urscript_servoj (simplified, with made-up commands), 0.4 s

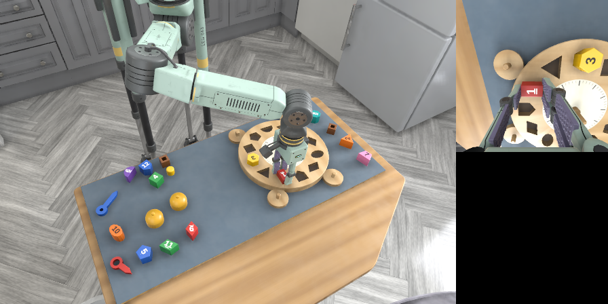R joints 37 105 -100 96 -76 79 151, 750 97 57, 0 0 -100, -100 8 0, 37. Torso joints 576. Base. Camera 1205 -324 838, -58 31 -75, 47 88 0
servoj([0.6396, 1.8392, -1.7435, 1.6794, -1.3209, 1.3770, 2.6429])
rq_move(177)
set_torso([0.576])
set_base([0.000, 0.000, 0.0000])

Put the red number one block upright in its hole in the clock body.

servoj([0.6388, 1.8391, -1.7445, 1.6793, -1.3216, 1.3769, 2.6437])
rq_move(144)
